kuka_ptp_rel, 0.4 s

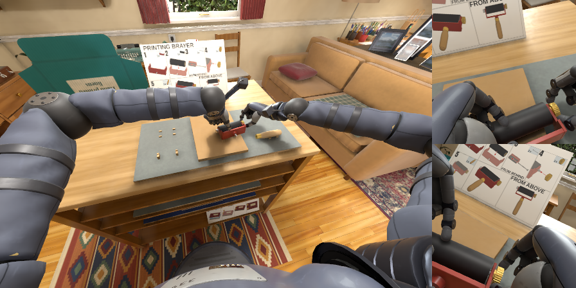R joints 91 63 -103 106 70 -23 44, 587 -203 53, 17 40 -90, 92 26 29, 9, tips 15 30 124, 15 64 125, 6 43 73, -10 40 65, -21 39 58. L joints 95 9 -95 93 59 -71 116, 550 -117 82, 2 -44 -90, -96 -26 11, 12, tips 15 -28 125, 15 -65 125, 6 -44 74, -10 -40 66, -22 -40 60. Torso joints 612. Head -8 49. Camera 116 -11 463, 66 -9 -75, -14 -99 0

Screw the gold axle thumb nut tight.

R: PTP_REL {A1 -0.05, A2 -0.01, A3 0.06, A4 -0.01, A5 0.01, A6 -0.03, A7 -0.02}
R: GRIP(0.0)
R: SET_thumb({thumb_x 1.3, thumb_y 13.3, thumb_z -7.2})
R: SET_index({index_x 3.1, index_y -13.4, index_z -7.2})
R: SET_middle({middle_x 0.1, middle_y 0.2, middle_z -2.3})
R: SET_ring({ring_x 0.0, ring_y 0.0, ring_z -2.1})
R: SET_little({little_x 0.5, little_y 0.0, little_z -3.0})
L: GRIP(13.0)
L: SET_index({index_x 0.4, index_y -1.8, index_z -0.2})
